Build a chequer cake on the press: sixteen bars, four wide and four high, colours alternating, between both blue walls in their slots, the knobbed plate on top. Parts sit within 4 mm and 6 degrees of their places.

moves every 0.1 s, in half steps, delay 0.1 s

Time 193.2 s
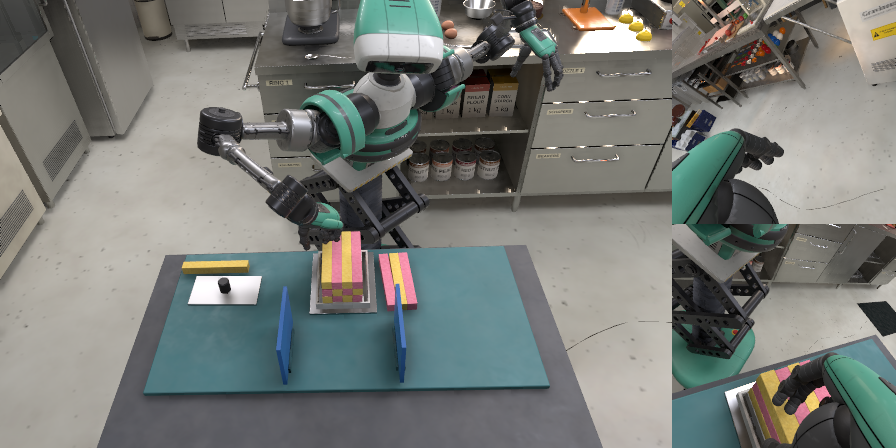C541 R478701461480598505572511569031t515524624i524570625m506570625r490540566l479540559e430656509 L632672583499600500434499575096t515512623i521394624m504394625r487393622l472396602e626679666

R410516516504464512500e493482525
R408522515502462513500e500468532
R408524515500462513500e509448535
R409524517500464513500e513448536
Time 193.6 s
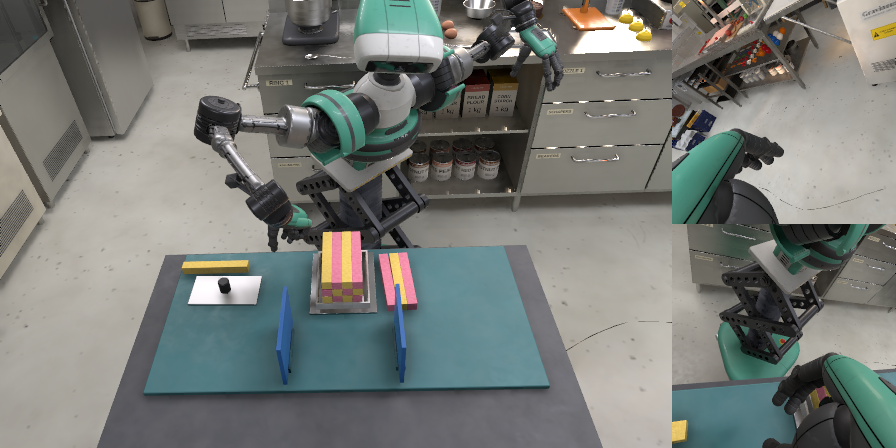C541 R458705464472596499550515585031t515524624i524570625m506570625r490540566l479540559e429649516 L632673583499600500434499575096t515512623i521394624m504394625r487393622l472396602e626679666

R409520517500464513500e504466537
R409522517498462512500
R408524515498462512500
R410526516496464511500
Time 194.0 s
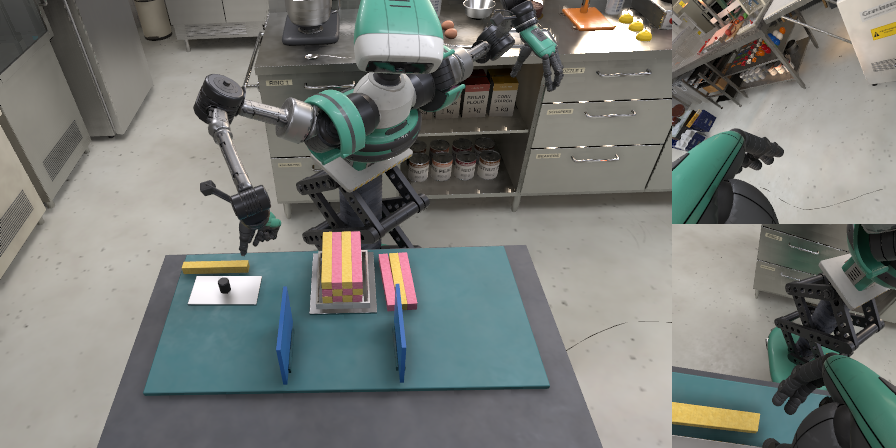C541 R439710467465593489523520595031t515524624i524570625m506570625r490540566l479540559e429645524 L632673583499600500434499575096t515512623i521394624m504394625r487393622l472396602e626679666

R414528515496466511500
R432530513497474509500e490502535
R454532510497482508500e490508522
R477522505499490504500
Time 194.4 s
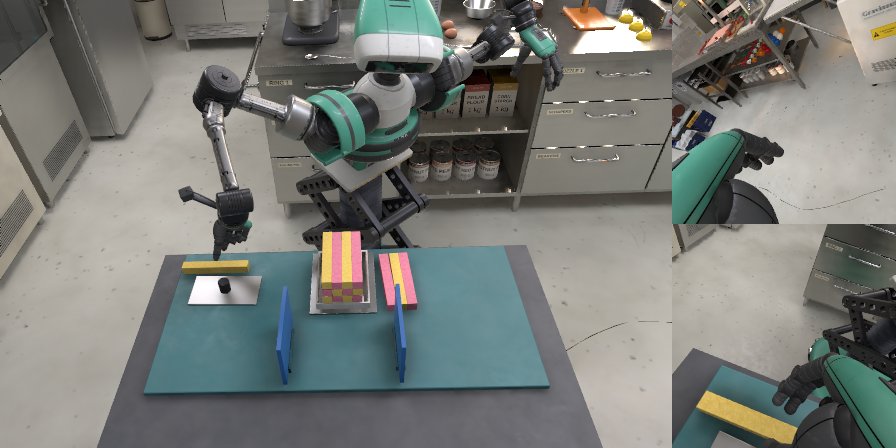C541 R422716469463590479501523597031t515524624i524570625m506570625r490540566l479540559e427645531 L632672583499600500434500575096t515512623i521394624m504394625r487393622l472396602e626679666

hold
hold
hold
hold
R498500499
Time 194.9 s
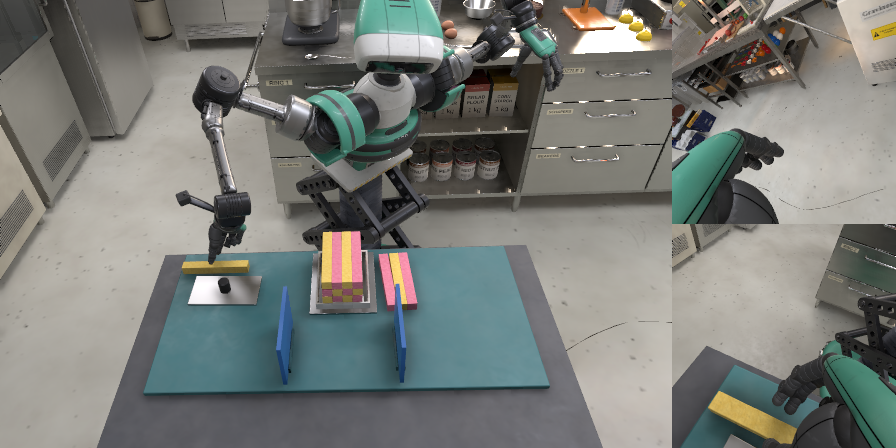C541 R420718470462590478498523597031t515524624i524570625m506570625r490540566l479540559e427645532 L632672583500600500434500575096t515512623i521394624m504394625r487393622l472396602e626679666

R499500497
hold
hold
hold
R502518501
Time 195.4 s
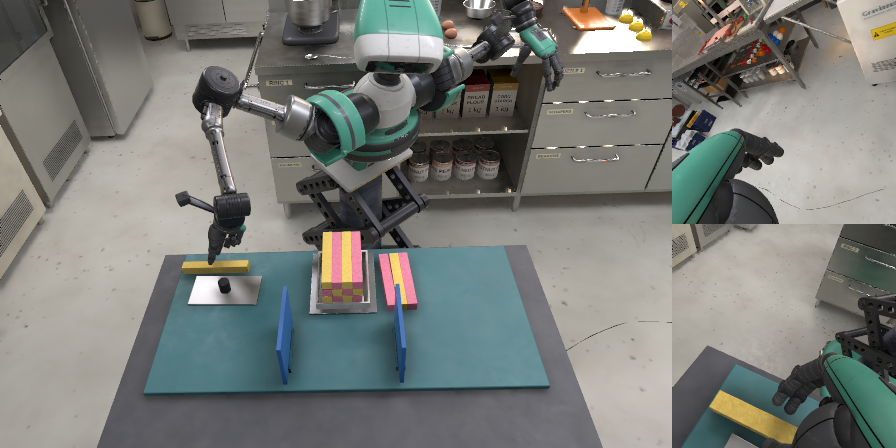C541 R420718469462590478498523597031t515524624i524570625m506570625r490540566l479540559e427645531 L632672583500600500434500575096t515512623i521394624m504394625r487393622l472396602e626679666

R504534499
R503534499
R500522500
R500510500
